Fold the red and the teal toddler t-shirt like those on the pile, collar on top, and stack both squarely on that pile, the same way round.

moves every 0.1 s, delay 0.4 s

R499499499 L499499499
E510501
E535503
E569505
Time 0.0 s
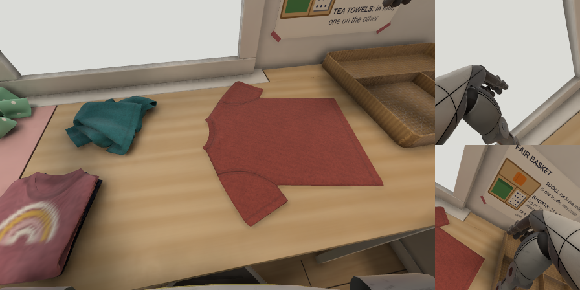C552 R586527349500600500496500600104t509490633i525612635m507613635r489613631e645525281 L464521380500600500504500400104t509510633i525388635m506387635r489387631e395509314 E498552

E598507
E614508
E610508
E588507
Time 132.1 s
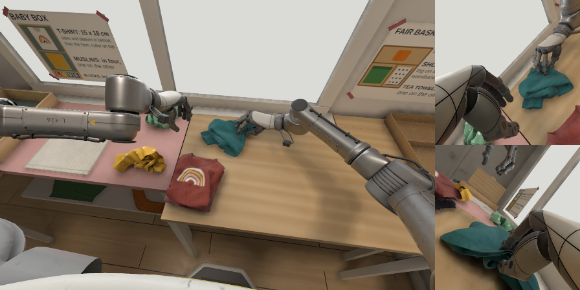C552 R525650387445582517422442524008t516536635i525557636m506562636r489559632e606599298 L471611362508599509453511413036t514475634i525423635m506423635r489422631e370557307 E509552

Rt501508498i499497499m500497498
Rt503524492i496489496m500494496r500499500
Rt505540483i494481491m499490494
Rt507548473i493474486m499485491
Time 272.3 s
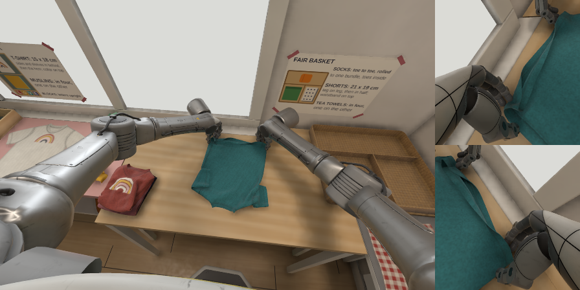C552 R556682396507598481468521592040t514523634i525579635m507579635r489579631e586608300 L494682405489598483444479420040t514477634i524421635m507421635r489421631e433594330 E509552

R498498500512505503500 L502498499511495494500
R498498501515506504500 L503498499512495492500
R499498502515506504500 L503499501513494492500
R500499503512505503500 L502499504511494493500
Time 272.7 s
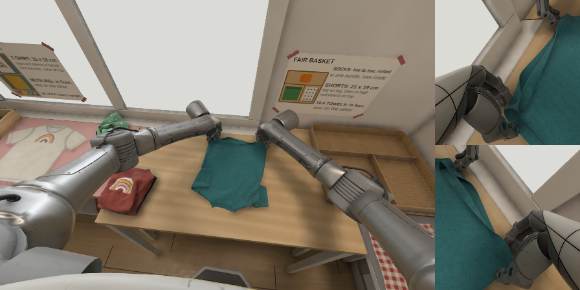C552 R555682396505599486471515594040t514523634i525579635m507579635r489579631e587610298 L494682405492599488445486418040t514477634i524421635m507421635r489421631e432602324 E509552

R501500506509505502500 L503499507508495495500
R504500512507505501500 L503500512506495497500
R505500516505505501500 L503500516505495498500
R505499518504505501500 L503499518504495498500
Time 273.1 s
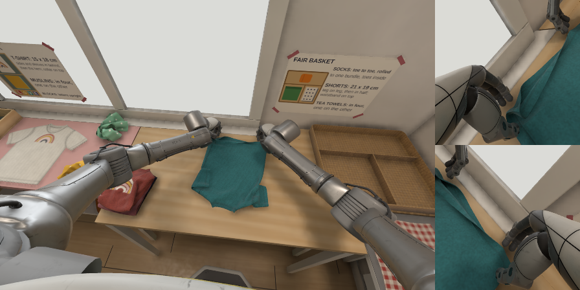C552 R555682399499600506478494597040t514523634i525579635m507579635r489579631e590618289 L495682407502600506452506412040t514477634i524421635m507421635r489421631e427610317 E509552

R505498517504505500500 L501498518504495498500
R504497513505505500500 L498498514504495498500
R504497507504504500500 L496497508503496499500
R506492501500499500500 L492491504501501500500
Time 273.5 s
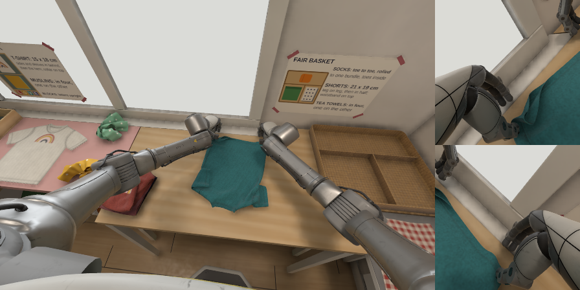C552 R556682405498599515486485598040t514523634i525579635m507579635r489579631e585620288 L497682413506599514459515410040t514477634i524421635m507421635r489421631e431614314 E509552

R511484498497494499500 L488484502498507502500
R517474495496491499500 L482475501496509502500
R521467492495490499500 L478467499495509502500
R524463489495491499500e542475503 L475463496495509502500e462465517
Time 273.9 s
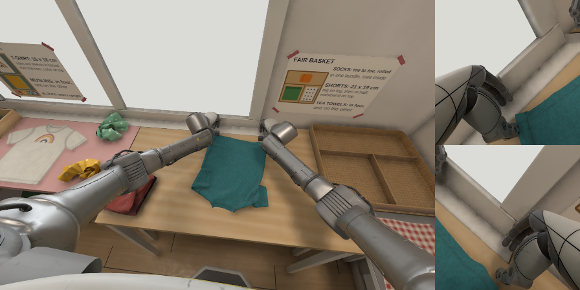C552 R558681410498598519492480598040t514523634i525579635m507579635r489579631e580619291 L496681419507598518465519408040t514477634i524421635m507421635r489421631e437614315 E509552

R523463488495492500500 L476462495496508502500e465464515
R519469489496494500500 L479469495496506502500
R513478492497495500500 L485478495497505501500
R507488496 L493488496
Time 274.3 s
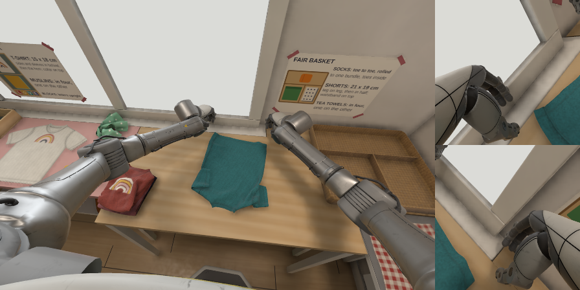C552 R566670408498599514479486597040t514523634i525579635m507579635r489579631e593613292 L487670420506599512453514413040t514477634i524421635m507421635r489421631e424606320 E509552

hold
R500499498 L500499499499500500500
hold
hold
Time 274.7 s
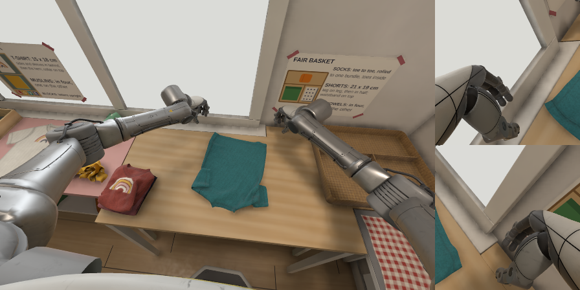C552 R573659405498600509471490595040t514523634i525579635m507579635r489579631e607605292 L479659418505600509446510417040t514477634i524421635m507421635r489421631e411594324 E509552

hold
hold
L499499498
R499499497 L499499496 B502502499
R499499495 L499499493500499500500 B504503497
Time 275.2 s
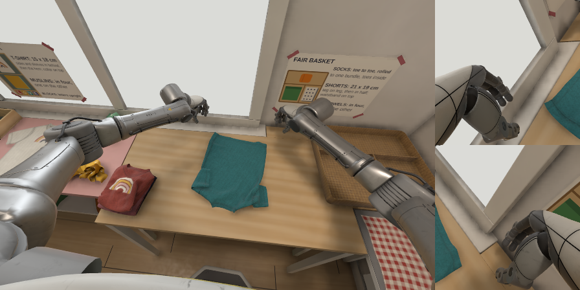C552 R574659404498600509471491595040t514523634i525579635m507579635r489579631e608604291 L479659418505600507446509417040t514477634i524421635m507421635r489421631e410593324 E509552

R498499495500499500500 L497500492 B506505496
R497499494 L497500490500499500500 B508506495
R497499492500499500500 L497499488 B510507494
R497499491500498500500 L497500486500499500500 B511508493
R498499490 L497499485500498500500 B511509492
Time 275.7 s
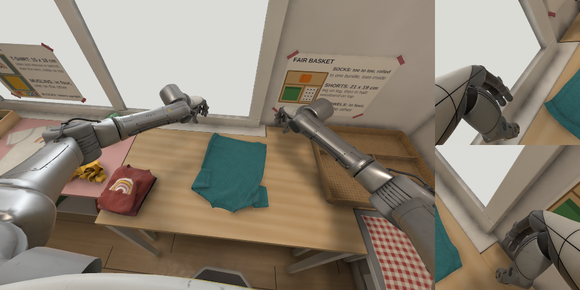C552 R573659404498600509471491595040t514523634i525579635m507579635r489579631e608605291 L479658417505600508446509416040t514477634i524421635m507421635r489421631e409594323 E509552

R498499490500498500500 L497499485 B512509492
R498499489 L497499484500499500500 B512509493
R497499490500499500500 L497499485500498500500 B511509493
R497500491500498500500 L497500486 B511509493
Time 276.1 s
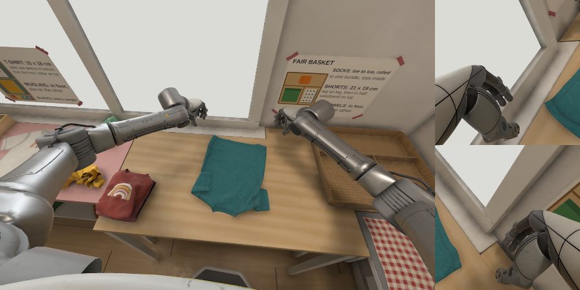C552 R572659401497600509469491595040t514523634i525579635m507579635r489579631e610606289 L478659412505600508447509415040t514477634i524421635m507421635r489421631e406596320 E509552

R498499491 L498498487500499500500 B510508493
R499499492 L498499489 B509506494
R500499493500499500500 L499499490 B507505495
R500499495 L500499492500499500500 B505504496
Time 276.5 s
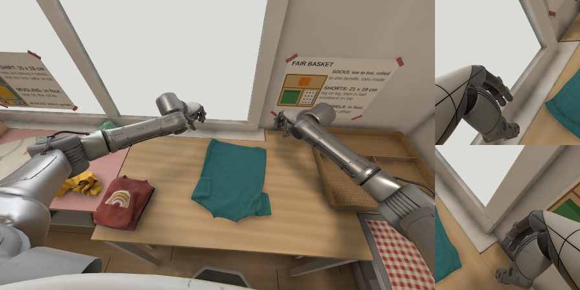C552 R571659397497600509467491594040t514523634i525579635m507579635r489579631e612607286 L477659406504600508450509414040t514477634i524421635m507421635r489421631e401598316 E509552

R499499496 L500500495 B503503498
L500499497
hold
hold
